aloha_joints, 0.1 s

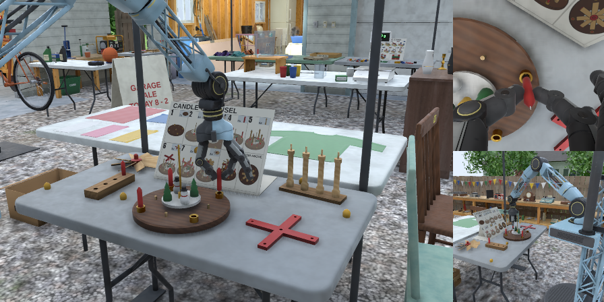R joints 3 48 1 90 -6 40 46, 816 -46 108, 5 -5 -100, 71 -70 7, 9, tips 0 -17 175, 30 95 176, 0 15 177, -30 95 176. Torso joints 488. Base. Camera -28 -978 578, 65 69 -30, 72 -69 -1
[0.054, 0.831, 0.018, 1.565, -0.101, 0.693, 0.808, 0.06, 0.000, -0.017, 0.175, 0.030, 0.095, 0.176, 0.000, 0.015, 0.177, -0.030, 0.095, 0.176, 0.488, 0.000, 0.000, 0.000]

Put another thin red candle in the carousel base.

[0.052, 0.838, 0.017, 1.565, -0.101, 0.686, 0.810, 0.00, 0.000, -0.005, 0.170, 0.030, 0.095, 0.176, 0.000, -0.003, 0.170, -0.030, 0.095, 0.176, 0.488, 0.000, 0.000, 0.000]
